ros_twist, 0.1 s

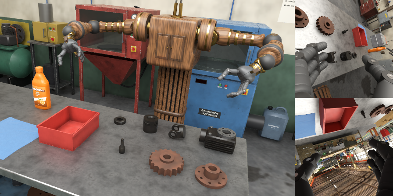R 601 -438 1191, 68 52 -52, -40 86 33, 99, tips 0 -59 145, 23 58 147, 0 58 147, -23 58 147. L 573 391 1189, 57 -66 -48, -21 -69 70, 71, tips 0 47 145, 23 -42 147, 0 -42 147, -23 -42 147. Camera 1689 369 1542, -88 -28 -39, -33 94 8

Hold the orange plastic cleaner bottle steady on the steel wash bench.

right_twist: {linear: {x: 0.112, y: 0.004, z: -0.098}, angular: {x: 0.39, y: -0.76, z: -0.40}}
right_gripper: {position: 0.100}
right_thumb: {thumb_x: 0.000, thumb_y: 0.000, thumb_z: 0.000}
right_index: {index_x: 0.000, index_y: 0.000, index_z: 0.000}
right_middle: {middle_x: 0.000, middle_y: 0.000, middle_z: 0.000}
right_ring: {ring_x: 0.000, ring_y: 0.000, ring_z: 0.000}
left_twist: {linear: {x: 0.070, y: 0.000, z: -0.037}, angular: {x: -0.64, y: -0.61, z: 0.41}}
left_gripper: {position: 0.062}
left_thumb: {thumb_x: 0.000, thumb_y: -0.043, thumb_z: -0.010}
left_index: {index_x: 0.000, index_y: 0.045, index_z: -0.010}
left_middle: {middle_x: 0.000, middle_y: 0.045, middle_z: -0.010}
left_ring: {ring_x: 0.000, ring_y: 0.045, ring_z: -0.010}
